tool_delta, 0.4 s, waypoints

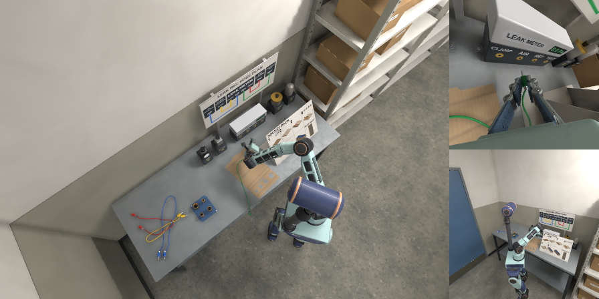R 97 1755 779, 11 63 77, 58 -67 46, 14. Base. Camera 2737, -5 92 38, 100 6 0

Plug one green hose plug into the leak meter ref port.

R498498502500500500486
